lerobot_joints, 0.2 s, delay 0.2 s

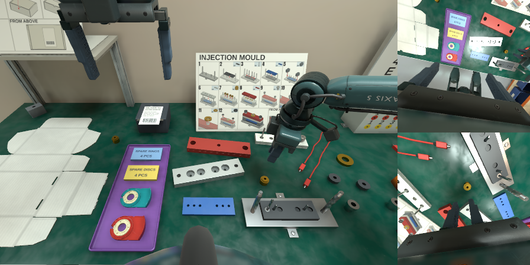R joints 103 48 -115 104 -83 68 -16, 459 -210 120, 3 9 -100, -93 36 1, 24. L joints 133 31 -102 96 -53 97 -116, 401 111 394, 0 0 -100, 0 -100 0, 110. Torso joints 373. Base. Head 0 43. Camera 112 0 526, 73 0 -68, 0 -100 0
{"right_j1.pos": 103.3, "right_j2.pos": 48.3, "right_j3.pos": -114.8, "right_j4.pos": 104.2, "right_j5.pos": -82.6, "right_j6.pos": 68.4, "right_j7.pos": -16.3, "right_grip.pos": 22, "left_j1.pos": 132.7, "left_j2.pos": 30.6, "left_j3.pos": -102.0, "left_j4.pos": 95.9, "left_j5.pos": -52.8, "left_j6.pos": 97.1, "left_j7.pos": -116.2, "left_grip.pos": 100, "t1.pos": 372.6, "forward.pos": 0.0, "left.pos": 0.0, "turn_left.pos": 0.0, "pan.pos": 0.0, "tilt.pos": 42.9}

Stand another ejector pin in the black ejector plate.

{"right_j1.pos": 94.6, "right_j2.pos": 40.0, "right_j3.pos": -109.4, "right_j4.pos": 74.8, "right_j5.pos": -76.1, "right_j6.pos": 65.6, "right_j7.pos": -32.3, "right_grip.pos": 22, "left_j1.pos": 132.7, "left_j2.pos": 30.6, "left_j3.pos": -102.0, "left_j4.pos": 95.9, "left_j5.pos": -52.8, "left_j6.pos": 97.1, "left_j7.pos": -116.2, "left_grip.pos": 100, "t1.pos": 372.6, "forward.pos": -0.1, "left.pos": 0.0, "turn_left.pos": 0.0, "pan.pos": 0.0, "tilt.pos": 42.9}
